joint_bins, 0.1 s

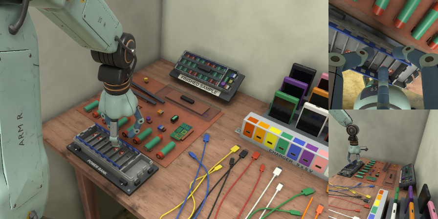R joints 23 4 123 6 42 110, 327 -142 64, 0 -1 -100, -73 -68 1, 32, tips 0 -24 146, 21 12 146, -21 12 146. Torso joints 150. Camera -254 -161 608, 78 -12 -62, -13 -99 4

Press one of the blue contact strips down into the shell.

128 130 129 128 125 127 58 128 128 128 128 128 128 128 128 128 128
